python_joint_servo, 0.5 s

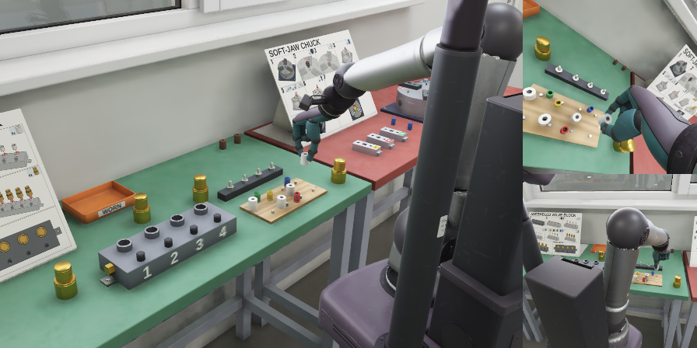R joints -91 -11 -95 116 -6 27 -10, 488 -38 104, 0 0 -100, 99 11 0, 8, tips 15 30 124, 16 61 126, 7 45 65, -10 42 58, -22 41 53. Torso joints 469. Base. Camera -488 678 644, 77 -47 -44, -51 -86 2
arm.servo_j([-1.580, -0.200, -1.657, 2.021, -0.107, 0.470, -0.173])
arm.gripper.move(0.008)
arm.move_thumb(0.015, 0.030, 0.124)
arm.move_index(0.016, 0.061, 0.126)
arm.move_middle(0.007, 0.045, 0.065)
arm.move_ring(-0.010, 0.042, 0.058)
arm.move_little(-0.022, 0.041, 0.053)
torso.move(0.469)
base.move(0.000, 0.000, 0.000)

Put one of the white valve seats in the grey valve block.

arm.servo_j([-1.578, -0.199, -1.655, 2.021, -0.107, 0.470, -0.173])
arm.gripper.move(0.000)
arm.move_thumb(0.015, 0.038, 0.122)
arm.move_index(0.017, 0.053, 0.124)
arm.move_little(-0.021, 0.040, 0.053)
base.move(-0.058, 0.087, 0.000)
